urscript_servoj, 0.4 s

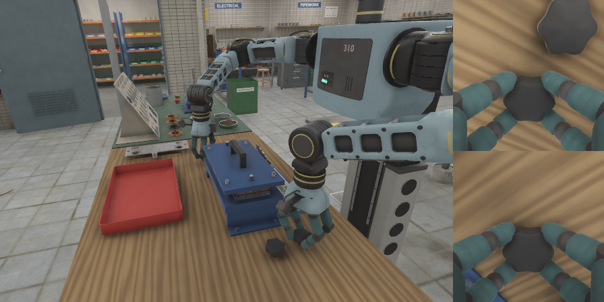R joints 90 53 -112 101 -95 69 -7, 465 -242 885, 0 0 -100, -56 -83 0, 19, tips 19 -18 129, 19 18 130, -19 17 130, -19 -17 130. L joints 84 71 -110 131 -109 73 0, 338 241 886, -1 0 -100, 44 -90 0, 18, tips 19 18 129, 19 -17 130, -19 -17 130, -19 18 130. Torso joints 740. Base. Camera 603 631 1291, -23 -88 -41, -96 26 -3
servoj([1.5719, 0.9206, -1.9480, 1.7669, -1.6495, 1.2014, -0.1200]) # right
rq_move(211) # right
set_thumb([0.019, -0.018, 0.129]) # right
set_index([0.019, 0.018, 0.130]) # right
set_middle([-0.019, 0.017, 0.130]) # right
set_ring([-0.019, -0.017, 0.130]) # right
servoj([1.4680, 1.2346, -1.9165, 2.2868, -1.8967, 1.2676, -0.0055]) # left
rq_move(213) # left
set_thumb([0.019, 0.018, 0.129]) # left
set_index([0.019, -0.017, 0.130]) # left
set_middle([-0.019, -0.017, 0.130]) # left
set_ring([-0.019, 0.018, 0.130]) # left
set_torso([0.740])
set_base([0.000, 0.000, 0.0000])

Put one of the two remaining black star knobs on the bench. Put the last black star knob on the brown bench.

servoj([1.5499, 0.9107, -1.9532, 1.7520, -1.6641, 1.1790, -0.0938]) # right
rq_move(216) # right
set_thumb([0.019, -0.019, 0.129]) # right
set_index([0.019, 0.019, 0.130]) # right
set_ring([-0.019, -0.019, 0.130]) # right
servoj([1.4455, 1.2253, -1.9289, 2.2735, -1.9277, 1.2423, -0.0220]) # left
rq_move(218) # left
set_thumb([0.019, 0.019, 0.129]) # left
set_index([0.019, -0.018, 0.130]) # left
set_middle([-0.019, -0.018, 0.130]) # left
set_ring([-0.019, 0.020, 0.130]) # left
set_base([0.000, 0.000, -0.0001])
